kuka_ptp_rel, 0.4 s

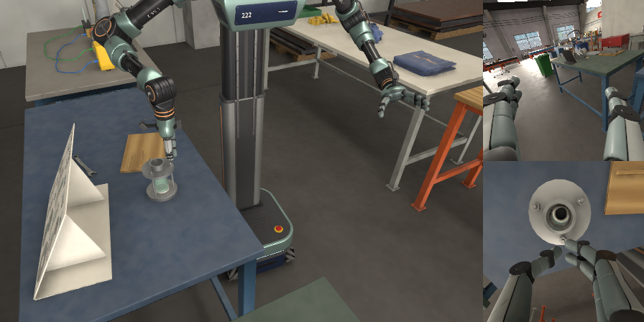R joints -27 58 116 51 -79 -145, 312 -415 153, 0 0 -100, -98 21 0, 4, tips 0 -11 146, 12 10 146, -12 10 146. L joints -31 47 95 4 30 110, 467 380 248, 91 -40 -7, -41 -87 -28, 126, tips 0 75 145, 12 -74 147, -12 -74 147. Torso joints 933. Base. Camera 1243 -519 808, -75 29 -60, 36 93 0

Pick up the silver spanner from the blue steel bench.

R: PTP_REL {A1 -2.79, A2 3.45, A3 0.87, A4 1.52, A5 3.63, A6 1.96}
R: GRIP(4.1)
L: PTP_REL {A1 -1.80, A2 0.94, A3 1.47, A4 3.62, A5 0.12, A6 -3.44}
SET_base({forward -32.6, left -14.0, turn_left -2.18})
